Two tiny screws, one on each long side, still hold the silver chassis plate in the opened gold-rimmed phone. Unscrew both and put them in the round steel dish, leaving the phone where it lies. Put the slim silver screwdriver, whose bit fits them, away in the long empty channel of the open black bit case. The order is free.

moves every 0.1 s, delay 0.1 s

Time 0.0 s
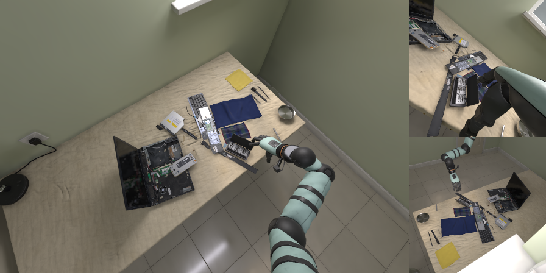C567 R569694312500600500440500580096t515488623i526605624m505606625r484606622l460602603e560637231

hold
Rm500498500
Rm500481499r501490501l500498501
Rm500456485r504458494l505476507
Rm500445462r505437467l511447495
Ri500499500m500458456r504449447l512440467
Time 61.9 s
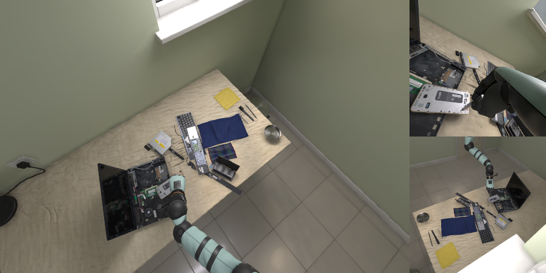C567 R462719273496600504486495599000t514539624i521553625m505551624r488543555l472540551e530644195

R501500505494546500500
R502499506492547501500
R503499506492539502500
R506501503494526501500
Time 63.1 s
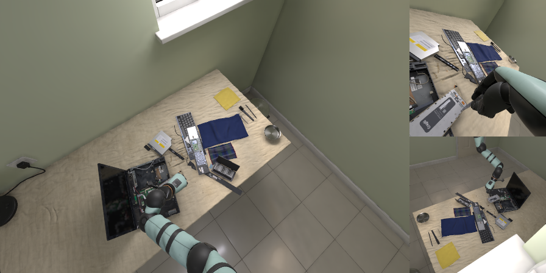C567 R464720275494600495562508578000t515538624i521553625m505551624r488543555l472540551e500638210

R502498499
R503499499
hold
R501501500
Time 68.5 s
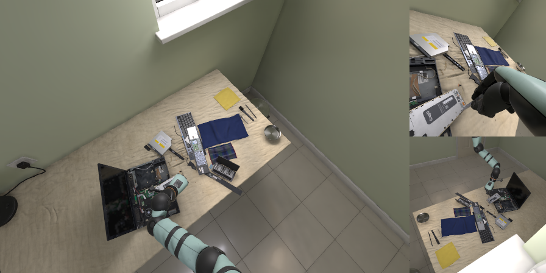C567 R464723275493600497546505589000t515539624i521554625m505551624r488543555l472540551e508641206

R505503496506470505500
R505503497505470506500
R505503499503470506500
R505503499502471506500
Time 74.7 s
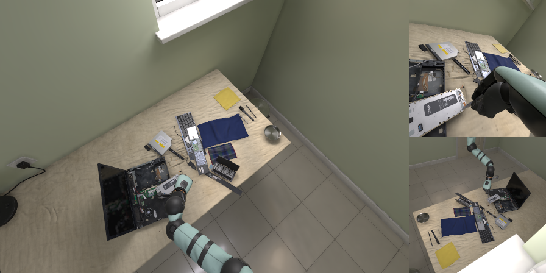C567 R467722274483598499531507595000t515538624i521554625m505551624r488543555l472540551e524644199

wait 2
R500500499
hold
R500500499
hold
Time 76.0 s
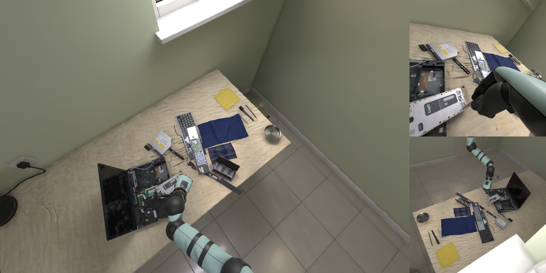C567 R467721274482598499532507595000t515538624i521554625m505551624r488543555l472540551e524644199

R499496499
R500496500
hold
R500500500
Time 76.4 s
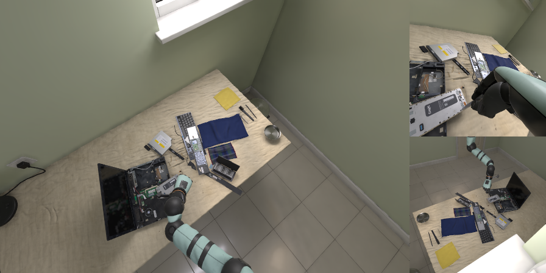C567 R467720274482598499531507595000t515538624i521554625m505551624r488543555l472540551e524644199

R500502500
hold
hold
hold
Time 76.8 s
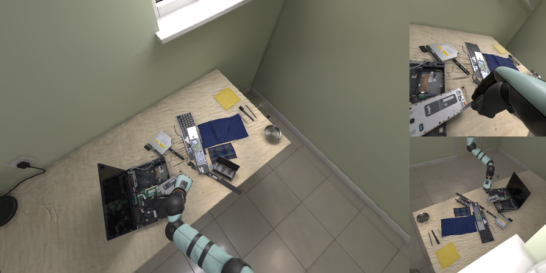C567 R467720274483598499531507595000t515538624i521554625m505551624r488543555l472540551e524644199

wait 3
R499501500
R499502500
hold
R500502500
R500502500
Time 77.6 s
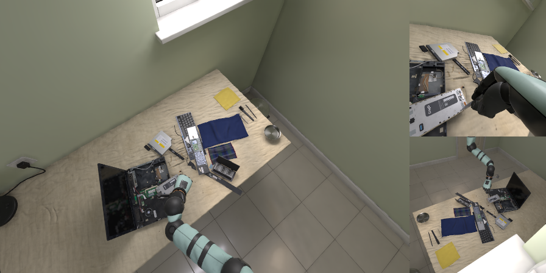C567 R467720274483598499531507595000t515538624i521554625m505551624r488543555l472540551e524644199

hold
hold
hold
hold
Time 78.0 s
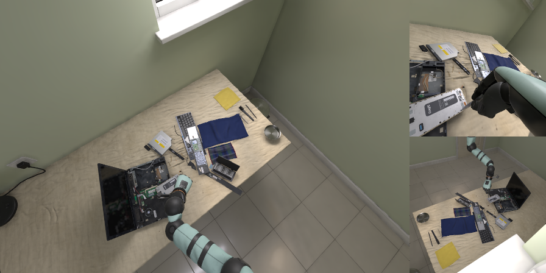C567 R467721274483598499532507595000t515538624i521554625m505551624r488543555l472540551e524644199

hold
hold
hold
hold
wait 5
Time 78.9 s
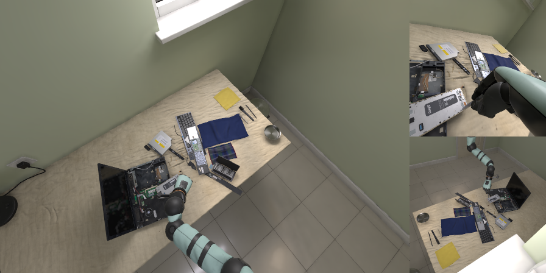C567 R467721274483598499531507595000t515538624i521554625m505551624r488543555l472540551e524644199

Rt502509497i499491496m500499499
hold
hold
hold
hold
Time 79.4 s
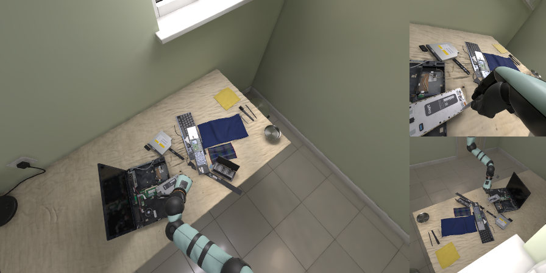C567 R467721274483598499531507595000t515538624i521554625m505551624r488543555l472540551e524644199

hold
hold
hold
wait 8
R500502500499500500500
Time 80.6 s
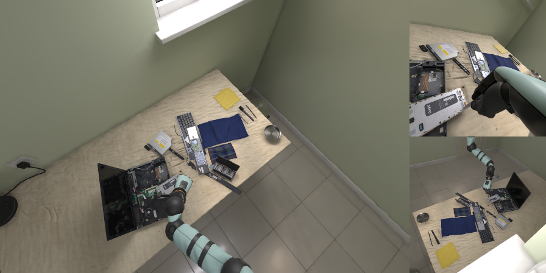C567 R467721274483598499531507595000t515538624i521554625m505551624r488543555l472540551e524644199

R500503501
R500503501
R500503500
R500503500
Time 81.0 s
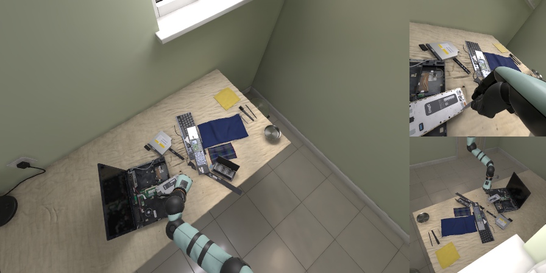C567 R467722274483598498531508595000t515538624i521554625m505551624r488543555l472540551e524644199

R500503501
R501503501499500501500
R502502500499500502500
R503502500499499503500
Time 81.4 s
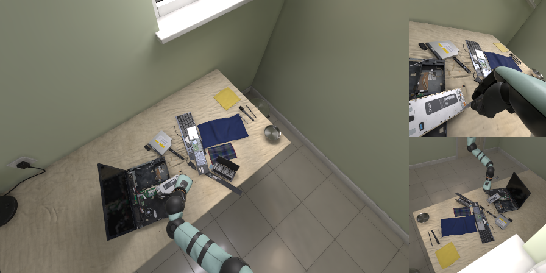C567 R467723274482598497531509595000t515538624i521554625m505551624r488543555l472540551e524644199

R503502501499498504500
R504503501499497505500
R504503500499496505500t501510497
Rt501512496i499490496m500498500
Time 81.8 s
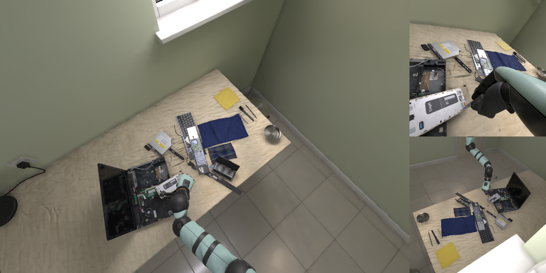C567 R468724275478597496529511595000t515538624i521554625m505551623r488543555l472540551e528644197

Rt501514495i499489496
Rt501515494i499488495m500497499
hold
hold
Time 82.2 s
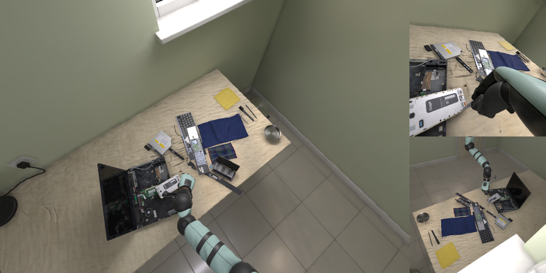C567 R469724275474596494526513596000t515539624i521554625m505551624r488543555l472540551e529644196

R500502499501495501500
R501502500502490502500
R503503500503486503500
R501502500505483505500
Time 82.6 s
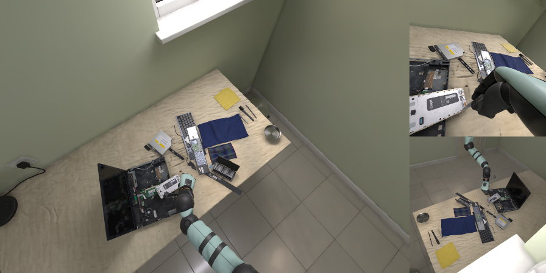C567 R469724275474596494519511598000t515539623i521554625m505551624r488543555l472540551e531644195

R502502498505481504500
R501502498505481503500
R500502499505485503500
R500502498504489502500
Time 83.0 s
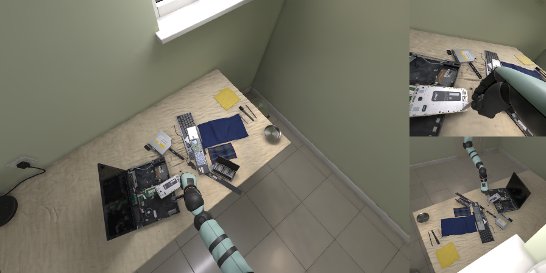C567 R470724275470595493492504600000t515539623i521554625m505551624r488543555l472540551e535644189

R500502498502493501500
hold
hold
hold
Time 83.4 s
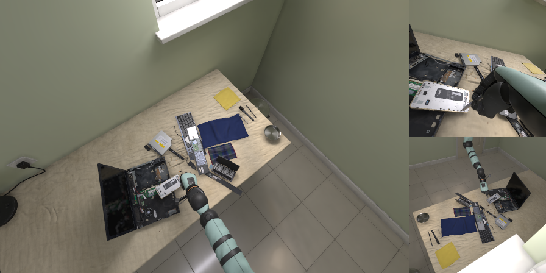C567 R470724275469595494481500598000t515539623i521554625m505551624r488543555l472540551e535644188

hold
R500500499
R500498499501500499500
R499496500t501511496i499489496m500498499
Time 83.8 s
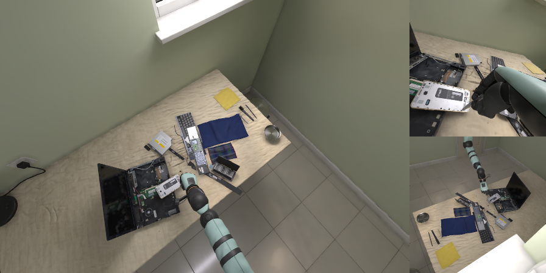C567 R470724275469595494481500598000t515539623i521554625m505551624r488543555l472540551e535644188

R498495500501500498500t501508498i499491497m500499500
R498495500
R498495499500500498500t501509497
R499495499501500497500
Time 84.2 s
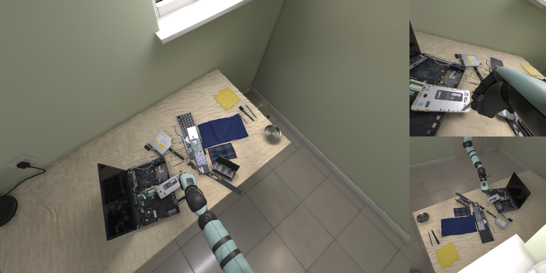C567 R469722275472596495481500598000t515538624i521554625m505551624r488543555l472540551e536643188

R498495500501501498500
R498496499499505498500
R499495501498510498500
R499497501495519498500
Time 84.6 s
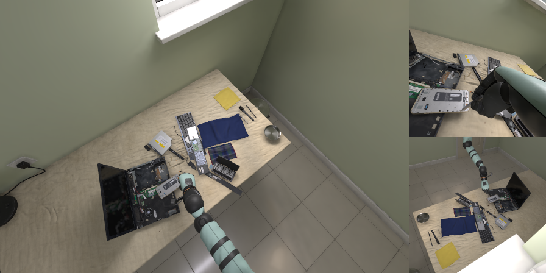C567 R469720274475597496486501599000t515538624i521554625m505551624r488543555l472540551e536643188

R499499501493526498500
R498499500494523498500t501511496i499490496m500498499
R499500500496516498500t501513495i499489495
R500502500498508498500t501515495i499488495m500497498
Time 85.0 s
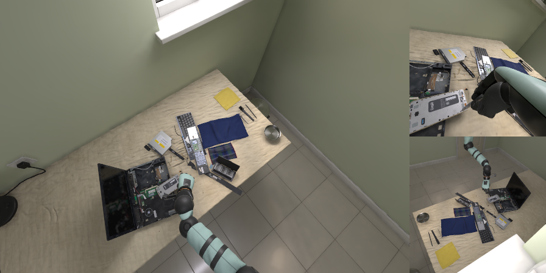C567 R468719275476597496519509598000t515538624i521554625m505551624r488543555l472540551e532644194

R500503500t501512496i499490496m500498499
R500502500t501509497i499491496m500499499
hold
hold
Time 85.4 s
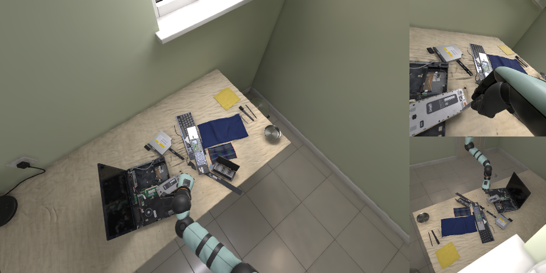C567 R468720275477597496523509597000t515538624i521554625m505551624r488543555l472540551e530644196

hold
hold
hold
R500501500
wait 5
R500500501
hold
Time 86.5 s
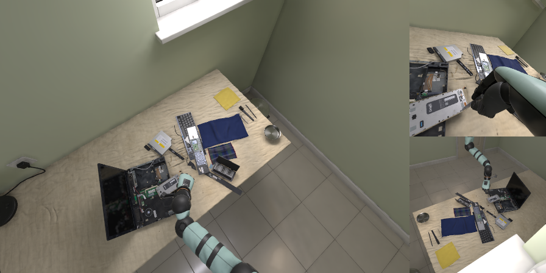C567 R468720275477597496523509597000t515538624i521554625m505551624r488543555l472540551e530644196

hold
R500501500
R500502500
R500503500
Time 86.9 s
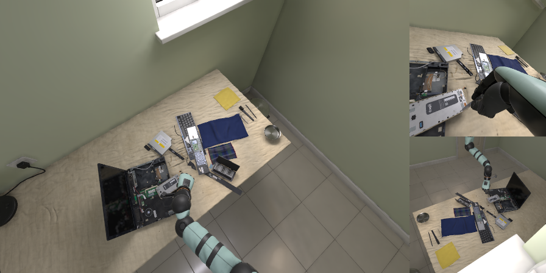C567 R468721275477597496523509597000t515538624i521554625m505551624r488543555l472540551e530644196

R500503500
R500503500
R500503500
R500503500
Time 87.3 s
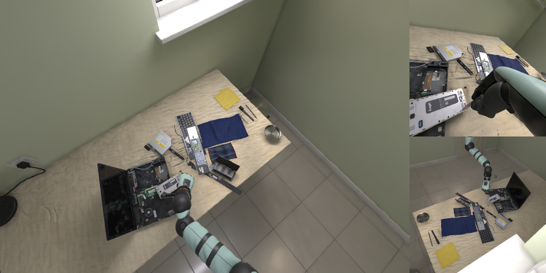C567 R468722275477597496523510597000t515538624i521554625m505551624r488543555l472540551e529644196

R500503500
hold
hold
hold
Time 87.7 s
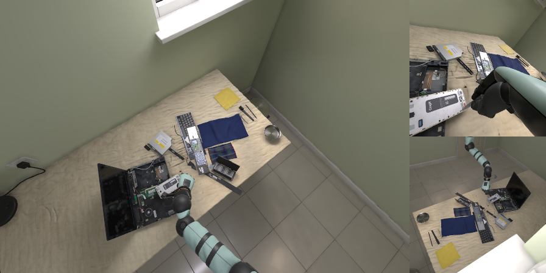C567 R468723275477597496523509597000t515538624i521554625m505551624r488543555l472540551e529644196

hold
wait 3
R499501499
R499502499
hold
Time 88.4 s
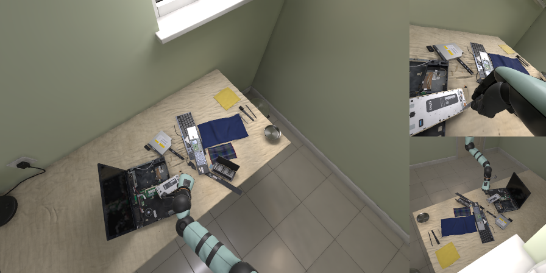C567 R468723275477597496523509597000t515538624i521554625m505551624r488543555l472540551e529644196

R500501500
hold
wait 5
R499501500
R499502499
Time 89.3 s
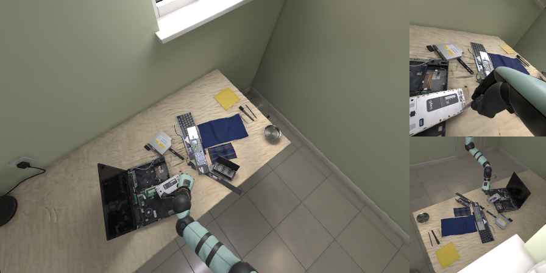C567 R468724275477597496523509597000t515538624i521554625m505551624r488543555l472540551e529644196

R499503499t500510497
R500503499500499500500t501513495i499490496m500498499
R500503499501495501500t500511496i499491496m500499500
R501503499502490502500t501512496i499490496m500498500
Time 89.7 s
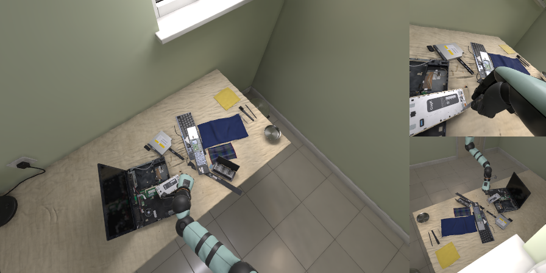C567 R468724275477597496523509597000t515538624i521553625m505551623r488543555l472540551e529644196

R502503499503484503500t501514495i499489496
R502503499504480503500t501515494i499488495m500497499
R502504498505479503500
R501503498505480504500
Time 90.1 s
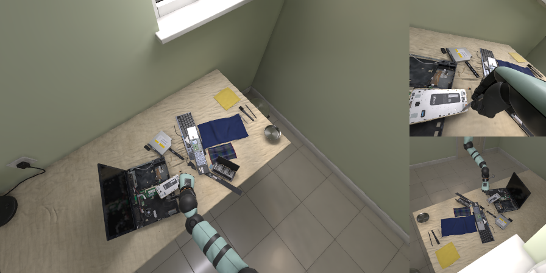C567 R468724275475597495504506600000t515539624i521554625m505551624r488543555l472540551e534644192

R502503497504483504500
R502503498503487503500
R501503498502492502500
hold
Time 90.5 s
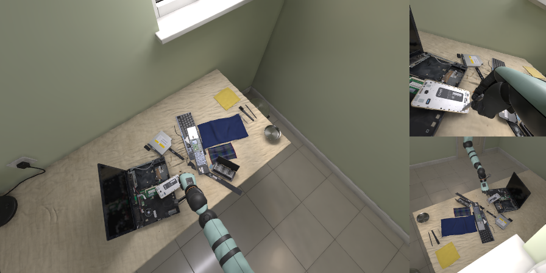C567 R469724275472596495475498597000t515539623i521553625m505551624r488543555l472540551e535644188

hold
hold
hold
hold
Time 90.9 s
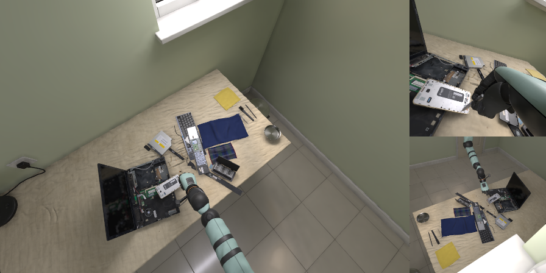C567 R469724275471596495473497596000t515539623i521554625m505551624r488543555l472540551e534644188

hold
hold
hold
R500503498501494501500
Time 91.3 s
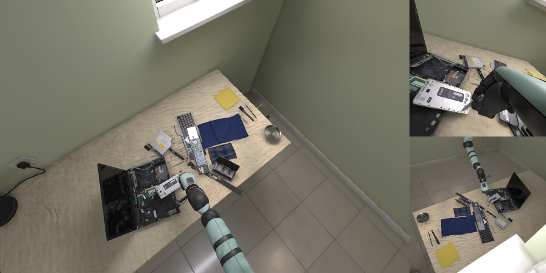C567 R469724275471596495473497596000t515539623i521554625m505551624r488543555l472540551e534644188

R501503498503488502500
R502504498504482503500
R502504498506477504500
R502504498507475504500
